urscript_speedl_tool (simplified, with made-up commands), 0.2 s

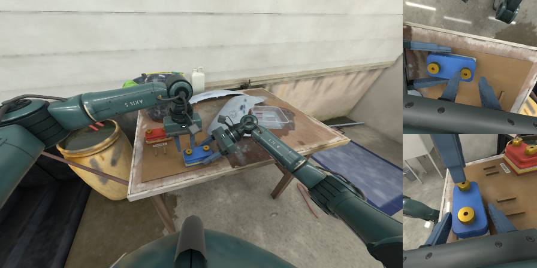R 6 399 358, -83 50 -25, -29 0 96, 70. L -55 341 338, 1 100 -1, -97 1 -23, 36. Base. Camera 435, 0 64 77, 100 0 0

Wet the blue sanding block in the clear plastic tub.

right: speedl(in_tool([0.055, 0.000, 0.058, -0.01, -0.53, 0.00]), a=5)
right: rq_move(93)
left: speedl(in_tool([0.001, 0.057, -0.056, 0.02, -0.03, -2.03]), a=5)
left: rq_move(171)
set_base([0.000, 0.000, 0.00])
